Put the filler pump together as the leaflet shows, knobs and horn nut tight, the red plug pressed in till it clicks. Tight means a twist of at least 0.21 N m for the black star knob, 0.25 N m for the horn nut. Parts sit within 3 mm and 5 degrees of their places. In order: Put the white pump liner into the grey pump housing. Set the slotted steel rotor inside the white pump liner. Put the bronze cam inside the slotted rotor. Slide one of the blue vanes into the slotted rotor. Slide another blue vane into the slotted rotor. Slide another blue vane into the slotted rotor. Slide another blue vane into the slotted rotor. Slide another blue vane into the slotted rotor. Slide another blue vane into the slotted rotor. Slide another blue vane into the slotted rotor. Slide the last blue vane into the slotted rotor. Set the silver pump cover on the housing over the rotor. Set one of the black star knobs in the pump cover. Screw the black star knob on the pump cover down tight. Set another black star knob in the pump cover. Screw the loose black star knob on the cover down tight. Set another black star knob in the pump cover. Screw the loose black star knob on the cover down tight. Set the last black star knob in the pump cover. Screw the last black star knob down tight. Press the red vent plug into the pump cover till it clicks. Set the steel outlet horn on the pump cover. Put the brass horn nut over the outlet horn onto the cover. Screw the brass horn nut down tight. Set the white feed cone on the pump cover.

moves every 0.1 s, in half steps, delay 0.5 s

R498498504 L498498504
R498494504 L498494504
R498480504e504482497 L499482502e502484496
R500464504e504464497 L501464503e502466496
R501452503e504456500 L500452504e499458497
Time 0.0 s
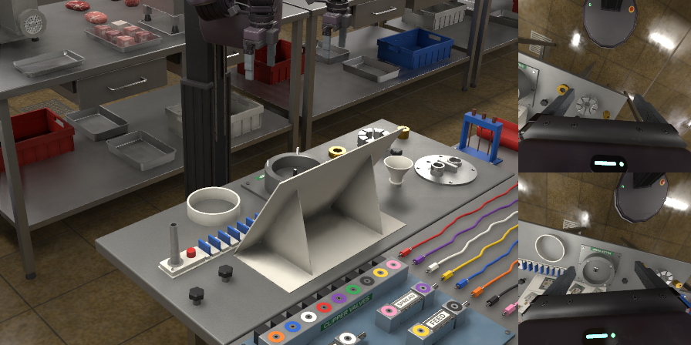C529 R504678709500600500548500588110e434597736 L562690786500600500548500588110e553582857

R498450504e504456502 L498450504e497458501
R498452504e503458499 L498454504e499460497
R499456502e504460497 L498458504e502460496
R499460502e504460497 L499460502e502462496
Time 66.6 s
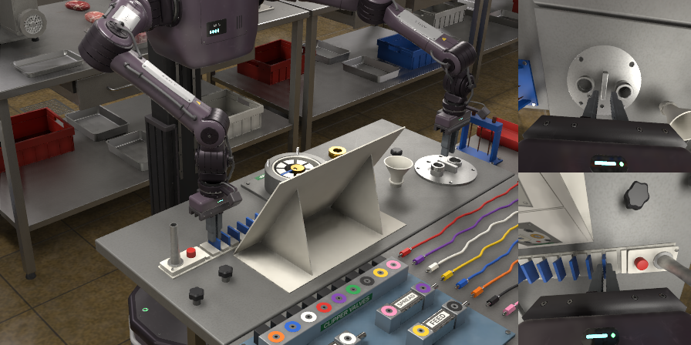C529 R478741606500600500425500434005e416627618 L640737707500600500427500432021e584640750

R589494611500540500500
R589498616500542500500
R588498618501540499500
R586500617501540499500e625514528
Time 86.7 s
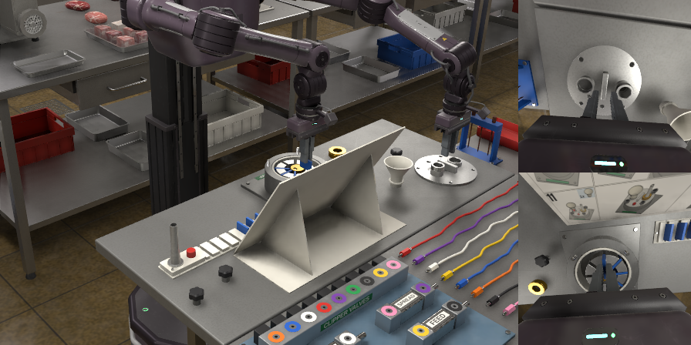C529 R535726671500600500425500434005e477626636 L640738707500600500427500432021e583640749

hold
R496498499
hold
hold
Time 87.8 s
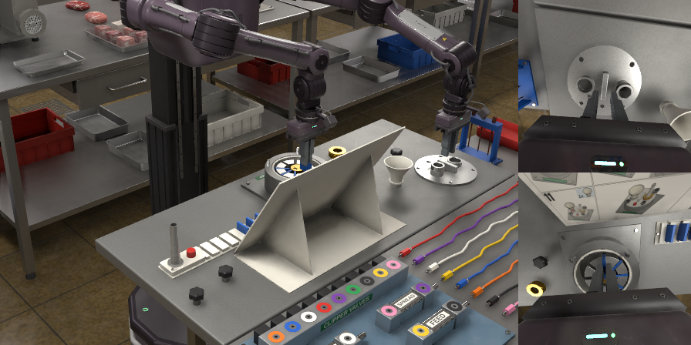C529 R535727671500600500425500434005e477627636 L640737708500600500427500432021e583640749

R497518500
R497516500
hold
hold
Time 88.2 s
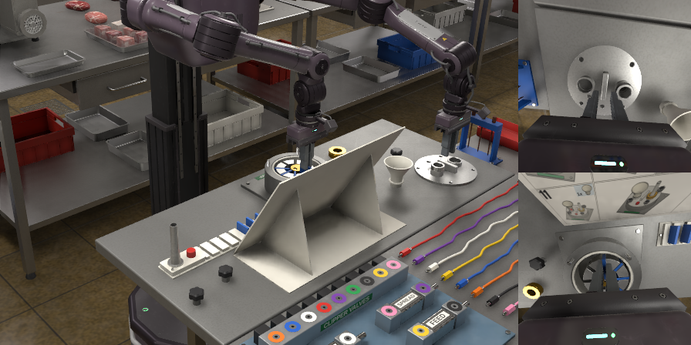C529 R535731671500600500425500434005e478628636 L640738708500600500427500432021e583640749

R497498500
hold
R497500500500500500510
R496500502500500500509
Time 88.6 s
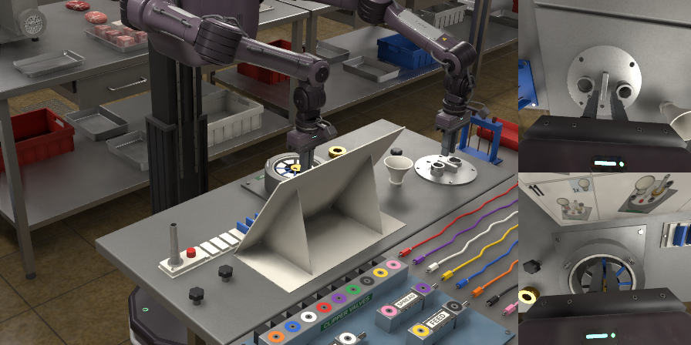C529 R535735671500600500425500434005e478631637 L640738708500600500427500432021e583640749

hold
hold
hold
hold
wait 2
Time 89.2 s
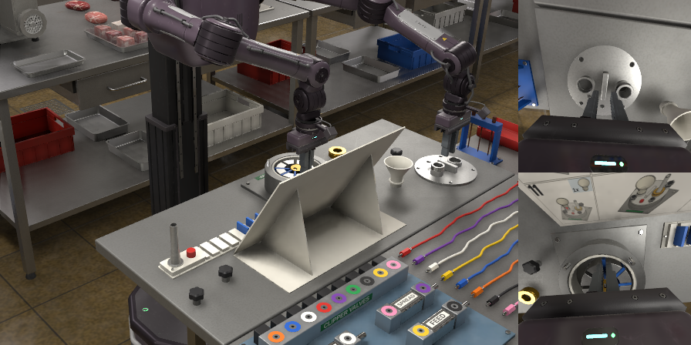C529 R535735671500600500425500434006e478631637 L640737708500600500427500432021e583640749

hold
R496494499
R494472498
R491450492500500500507
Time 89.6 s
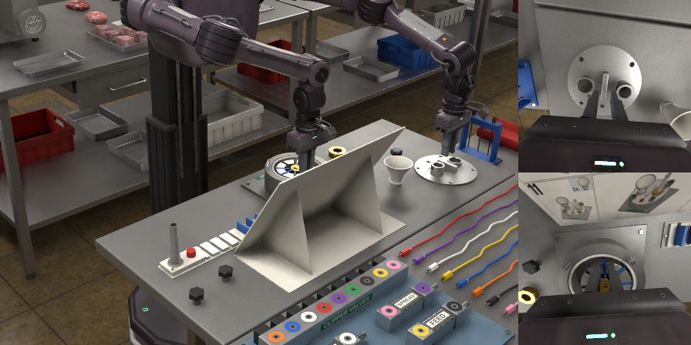C529 R535735671500600500425500434014e478631637 L640737708500600500427500432021e583640749

R477452474
R459466456
R441482431
R425494412500498500500e424480454
R416500404
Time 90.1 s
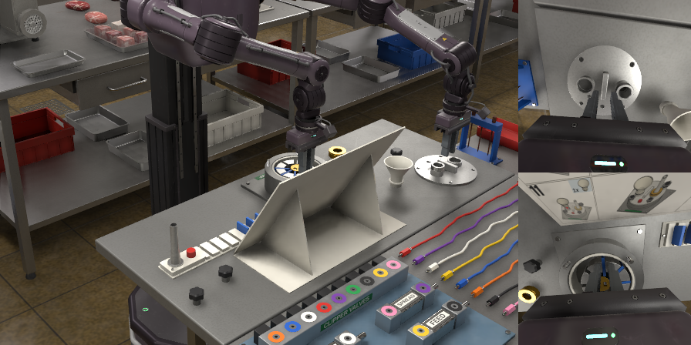C529 R535732670500600500425500434014e478630637 L640738708500600500427500432021e583640749

R416498404
R416500404
R418500403
R425510412
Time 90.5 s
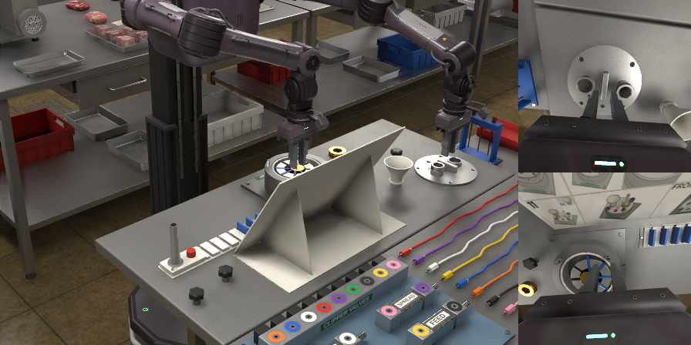C529 R525725658500600500425500433021e463623626 L640738708500600500427500432021e583640749

R435524426e444504493
R453544448e469512496
R474554469e494524498
R488548487e507526498
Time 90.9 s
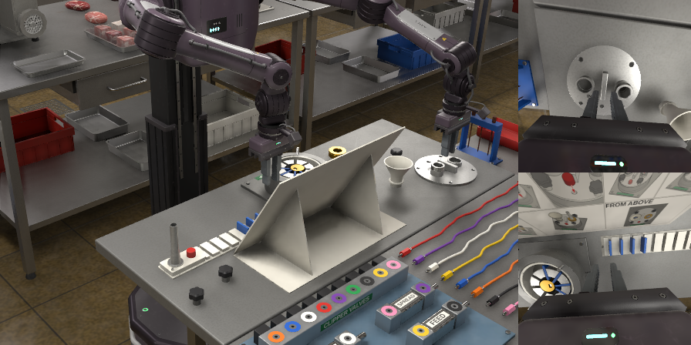C529 R507725636500600500426500433021e440621618 L640737707500600500427500432021e583640749

R496532496e511518499
R499514501e508510499
Re506504500
hold
